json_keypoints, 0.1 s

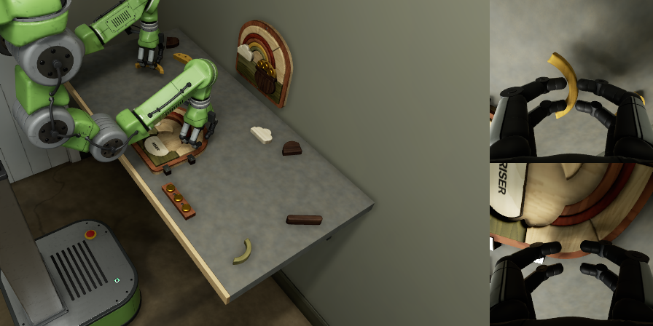R 464 -178 40, 1 1 -100, 93 37 1, 24, tips 18 -20 131, 18 20 131, -18 20 131, -18 -20 131. L 525 236 52, 1 1 -100, 77 64 1, 12, tips 18 14 130, 18 -14 131, -18 -14 131, -18 14 131. Base. Camera -87 -1004 984, 47 51 -72, 80 -59 10
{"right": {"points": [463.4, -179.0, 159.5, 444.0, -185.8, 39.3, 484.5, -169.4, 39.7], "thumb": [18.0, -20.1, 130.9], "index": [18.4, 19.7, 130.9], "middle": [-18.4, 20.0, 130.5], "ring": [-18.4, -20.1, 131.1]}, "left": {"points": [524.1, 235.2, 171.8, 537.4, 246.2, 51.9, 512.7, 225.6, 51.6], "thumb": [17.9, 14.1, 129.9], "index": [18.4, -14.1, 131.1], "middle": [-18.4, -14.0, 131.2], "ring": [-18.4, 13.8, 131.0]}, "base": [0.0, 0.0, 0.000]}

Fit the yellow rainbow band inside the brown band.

{"right": {"points": [454.2, -241.0, 158.9, 436.2, -252.9, 38.8, 472.4, -228.0, 39.0], "thumb": [18.0, -20.2, 130.9], "index": [18.4, 19.8, 130.9], "middle": [-18.4, 20.1, 130.4], "ring": [-18.4, -20.2, 131.0]}, "left": {"points": [510.8, 174.6, 171.1, 519.9, 179.5, 51.2, 502.9, 168.9, 51.1], "thumb": [18.0, 8.2, 126.2], "index": [18.4, -2.2, 124.3], "middle": [-18.4, -2.1, 124.4], "ring": [-18.4, 2.7, 124.3]}, "base": [-0.1, 0.1, 0.000]}
